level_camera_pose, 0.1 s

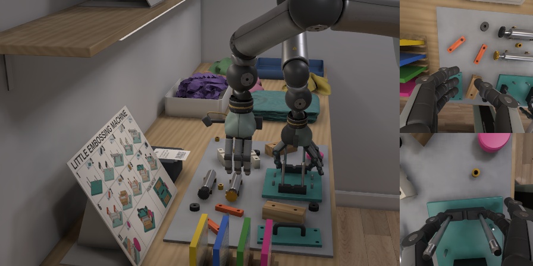R 290 714 1607, 4 98 18, 98 0 -20, 74, tips 0 -49 145, 23 78 145, 0 43 146, -23 79 145. L 98 587 1327, 0 100 0, 19 1 98, 28, tips 0 24 145, 23 -22 147, 0 -22 147, -23 -22 147. Base. Camera 765, 0 35 94, 100 1 0
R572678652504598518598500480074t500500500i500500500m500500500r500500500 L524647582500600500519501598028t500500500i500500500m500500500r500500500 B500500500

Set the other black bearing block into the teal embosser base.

R572679652504598518598500480059t500518499m500476496
